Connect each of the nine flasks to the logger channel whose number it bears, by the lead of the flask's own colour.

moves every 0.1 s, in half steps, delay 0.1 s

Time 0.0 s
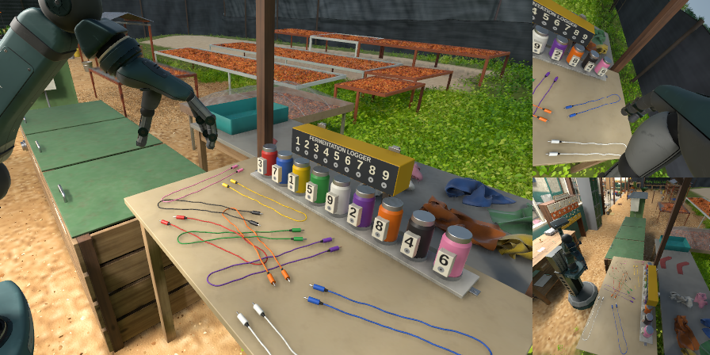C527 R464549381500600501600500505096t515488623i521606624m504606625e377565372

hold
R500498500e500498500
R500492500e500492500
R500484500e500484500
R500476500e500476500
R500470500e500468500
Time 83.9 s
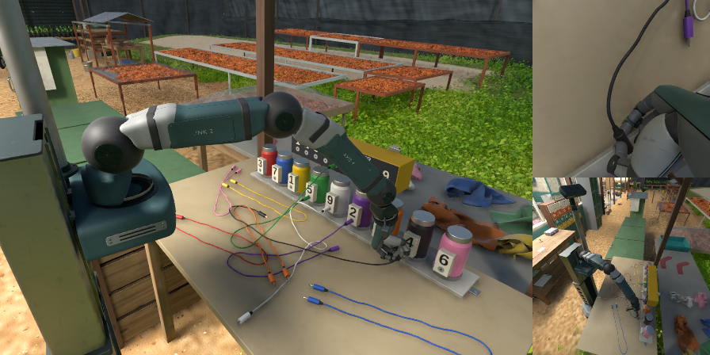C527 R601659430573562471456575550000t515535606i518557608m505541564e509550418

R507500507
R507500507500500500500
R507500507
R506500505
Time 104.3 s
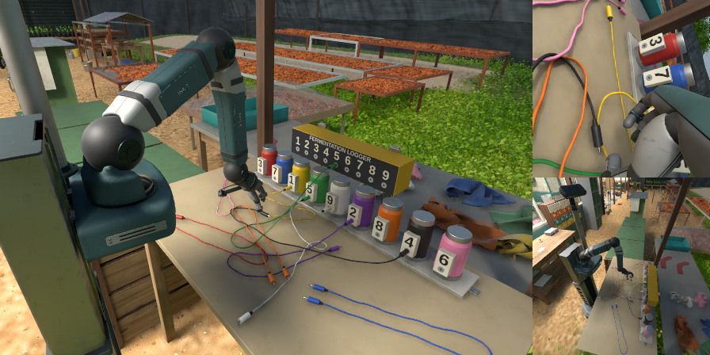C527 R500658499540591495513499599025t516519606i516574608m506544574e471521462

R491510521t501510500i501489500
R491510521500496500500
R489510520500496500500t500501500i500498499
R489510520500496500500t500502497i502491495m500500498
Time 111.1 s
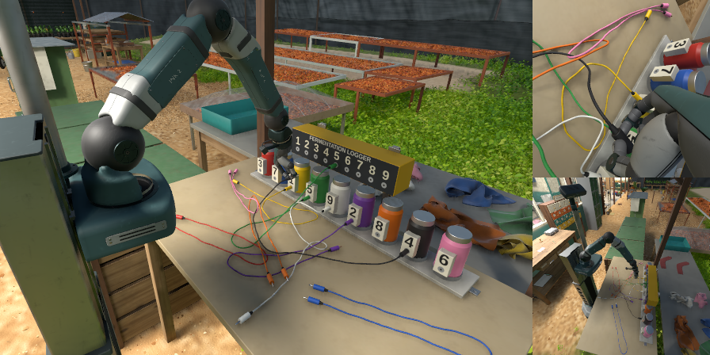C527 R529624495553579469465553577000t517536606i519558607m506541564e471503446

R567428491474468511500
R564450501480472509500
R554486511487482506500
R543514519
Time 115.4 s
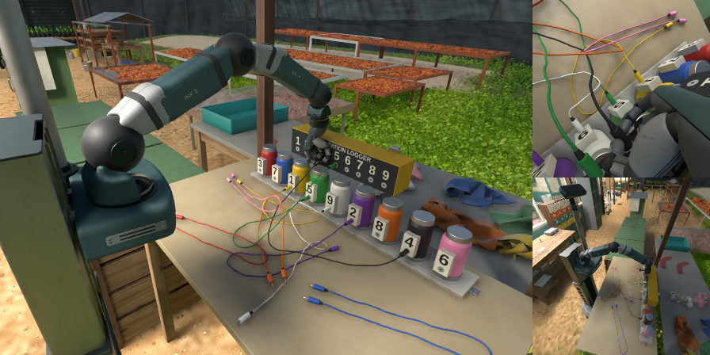C527 R553617503553579467444561556005t520532605i519563608m505541564e483523452

R486480508500498500500t498491502i498507500m501502507
R483476510t499497500m500502506
R470478509502502499500t499499500m500501504
R457486506503506498500i500499500
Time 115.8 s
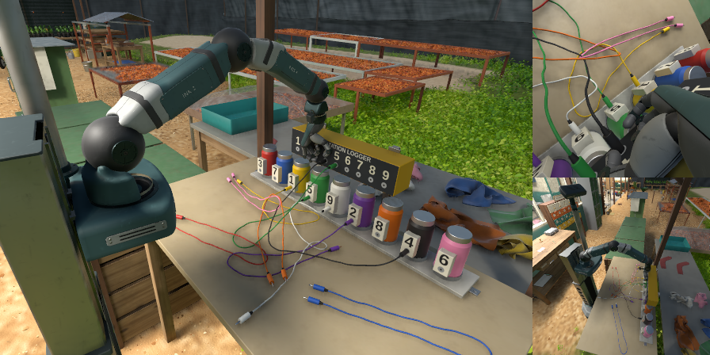C527 R549613505553579468443561556021t517522607i517573608m506543572e480518452

R444496500506514498500
R436508496508520497500
R429518494510526497500
R424526490512530499500
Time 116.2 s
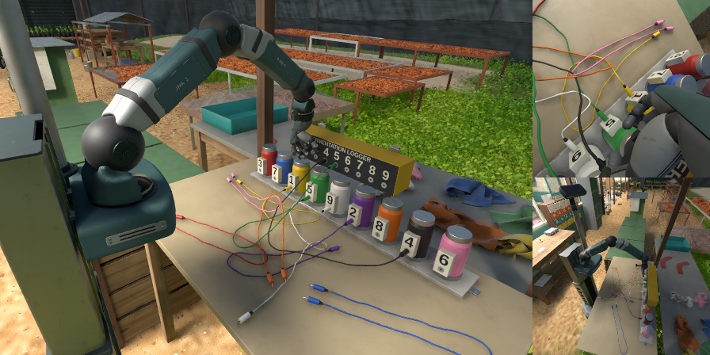C527 R536613505551579466452559565021t517522607i517572608m506543574e473509450

R415530487514532500500
R408532487516534498500
R399536486518536502500
R392538486520538503500
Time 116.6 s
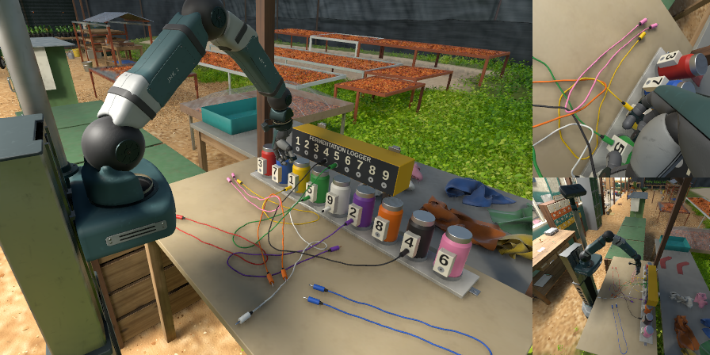C527 R520619502544582464468552579021t517522607i517572608m506543574e467502448

R389540485521536505500
R388540484522536507500
R386540485523536508500
R386540485524534510500
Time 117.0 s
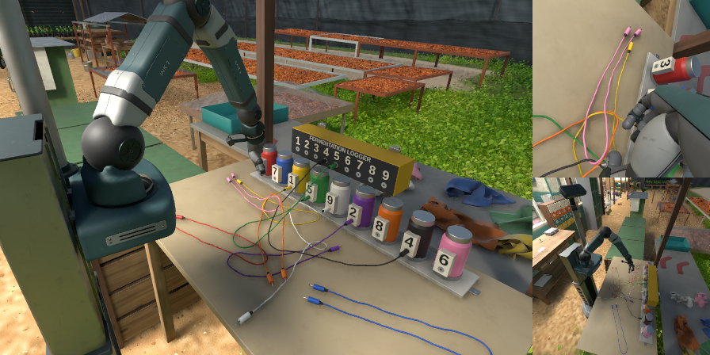C527 R493629498529590468494535593021t517522607i517572608m506543574e457496448

R386540485525532511500
R386542485525530514500
R386542488524526517500
R386540488524524520500
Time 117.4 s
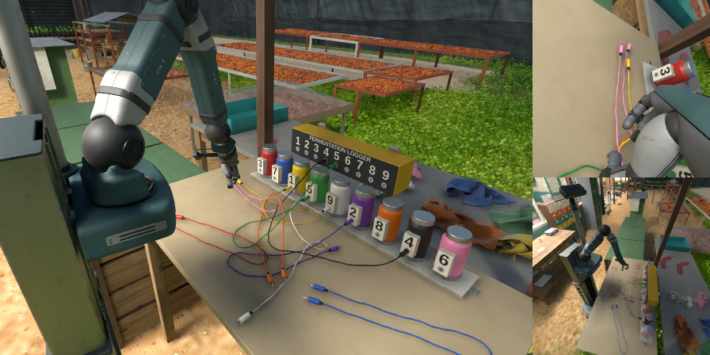C527 R468638495514597481514517598021t517522607i517572608m506543574e449498454

R386540485523522523500
R388542484525520524500
R398540487522516524500
R411540489518512522500
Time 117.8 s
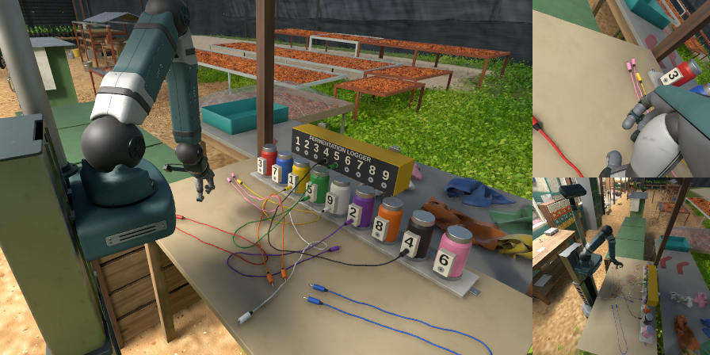C527 R447646492498600496526505596021t517522607i517572608m506543574e443504463

R434544493513508518500
R455546495506504513500
R474540499505502507500
R490532500
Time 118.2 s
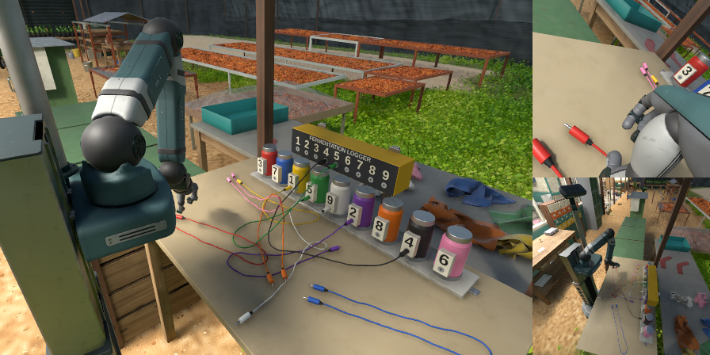C527 R431657491484599506533499595021t517522607i517572608m506543574e435520475

R497518500
hold
R500500500
hold
R497502502500498500500t500505500i500495500
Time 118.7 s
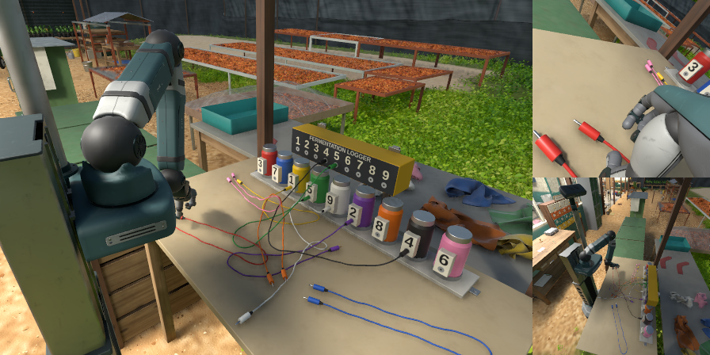C527 R430660491484598507533499594021t517522607i517572608m506543574e435523476

R481516518500492500500
R464532533497488500500i500495500
R471538525498490501500i501495500
R487536509500496500500t501502500i501495500
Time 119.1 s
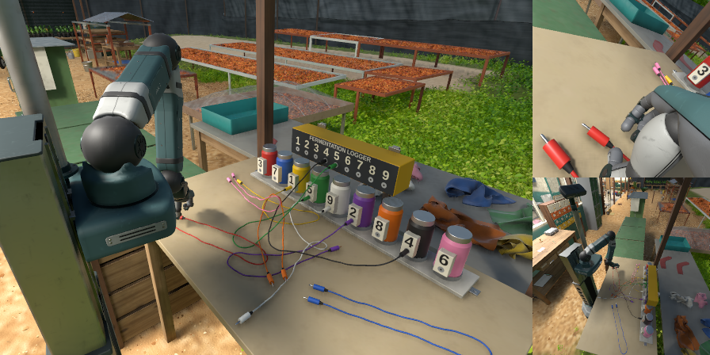C527 R426665495484599505527500596014t517526607i517567608m506543574e430528479

R497530502i501495500
R500524500t500503500i500495500
R500514500t500504500i500495500
Rt500504500i500495500
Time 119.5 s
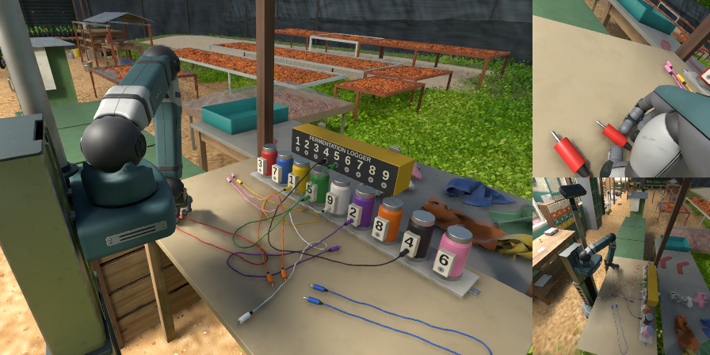C527 R425671496483599505526500597008t518529607i518560608m506543574e430533481

Rt500504500i501495500
Ri500497500
Rt501507496i502493495m500500499
Rt502515492i503486490m500500497
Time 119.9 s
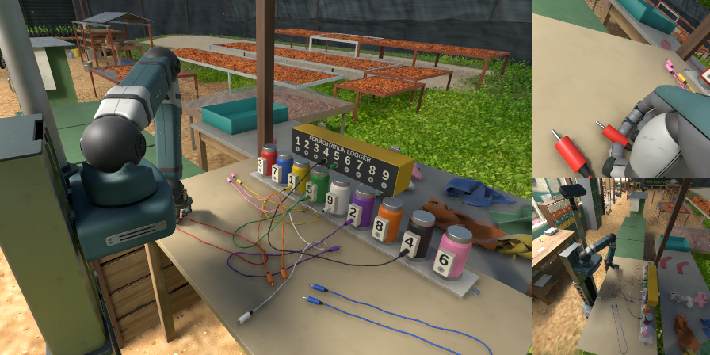C527 R425671496483598505526499597004t518532607i518557609m507543574e430533481

Rt503521487i505480485
Rt502519489m500500497
Rt502521488i504479486m500500497
Rm500500497
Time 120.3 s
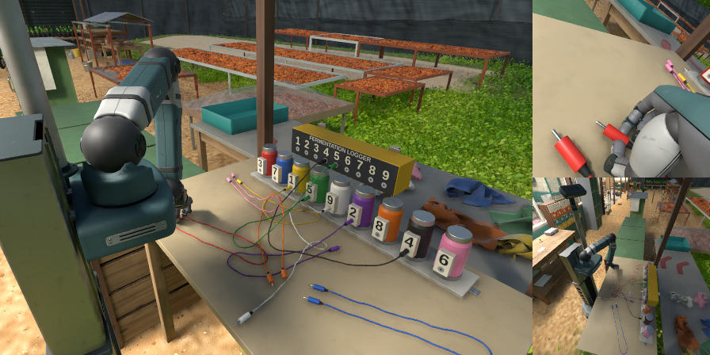C527 R425671496483598505526499597000t518534605i519556607m507543570e430534481

Rt503520488m500500497
Rm500500497
R500496500
R500480500500502500500m500500497
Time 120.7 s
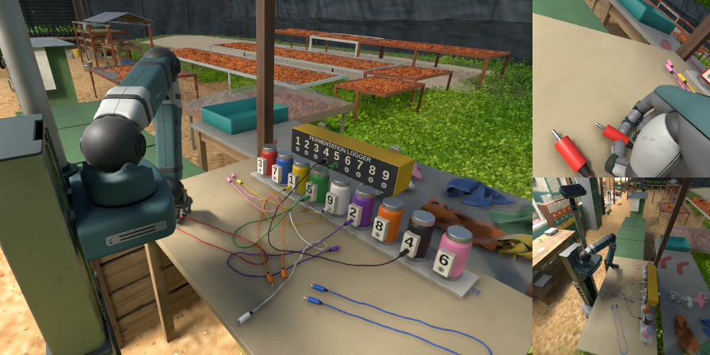C527 R425671496483598505526499597000t517535605i519556608m507543567e430534481

R502462499498506504500
R508464497492520513500
R514476495485536523500m500501499
R517488496478546528500
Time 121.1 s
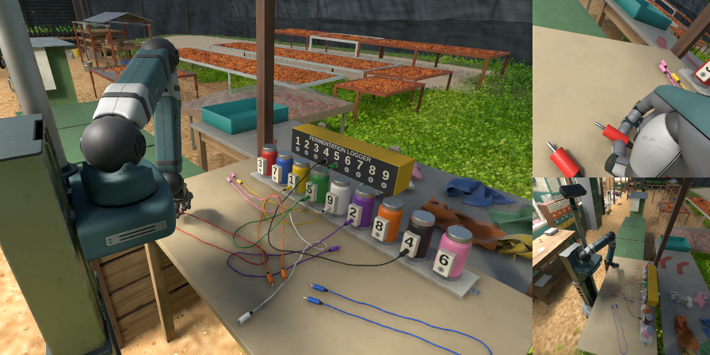C527 R425665496479598504533503594000t517535605i519556608m507543564e431526478

R519494496476552529500
R519498496478556528500
R518498494478556528500
R520500493477558523500
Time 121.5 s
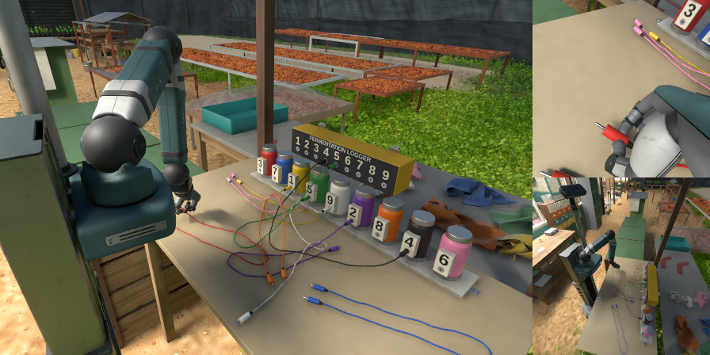C527 R428663494459591500562528573000t517535605i519556608m507544563e435521475

R521500495476558522500
R519498496477558519500
R518498497477558519500
R518498497476560515500
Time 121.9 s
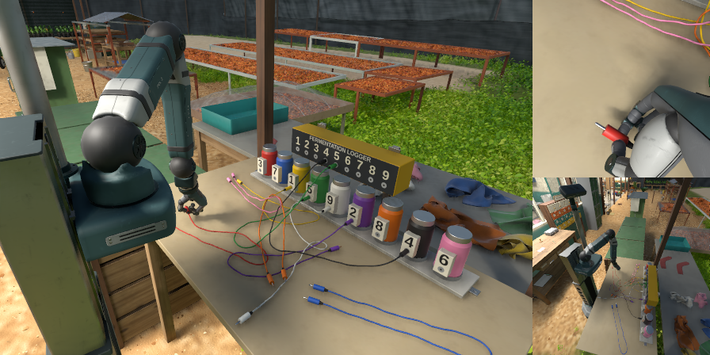C527 R431663494444582508580552528000t517535605i519556608m507544563e438517473

R518498497475560513500
R518498497475560510500
R519496499474560509500
R517496500473560504500
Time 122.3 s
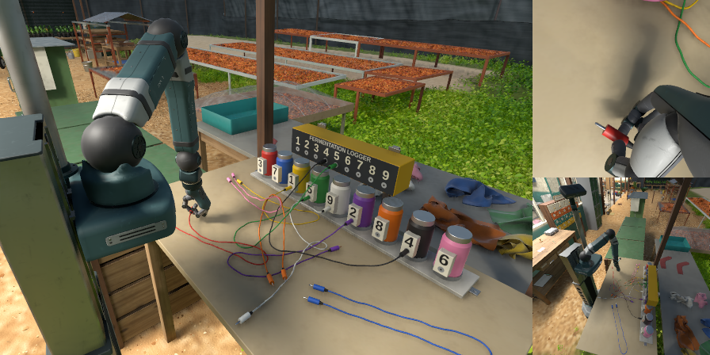C527 R434662493442579518579560486000t517535605i519556608m507544563e439516472

R516498501472560502500
R516500501472560498500
R517500503472560495500
R521502505473560492500
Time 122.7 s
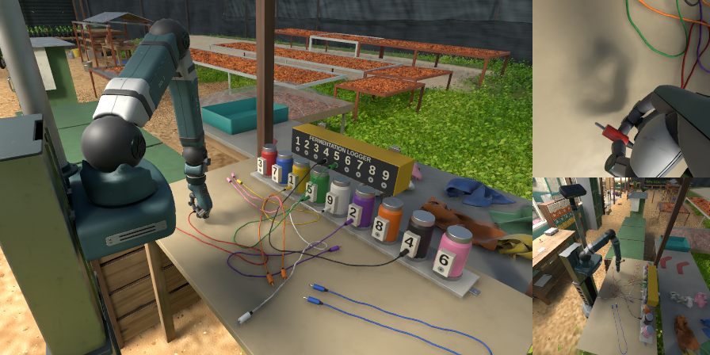C527 R439662494453584527557552436000t517535605i519556608m507544563e441518473

R526506509474556491500
R539516514478546493500
R553524519487536495500t504520489i505479484m500501499
R555524519493524497500
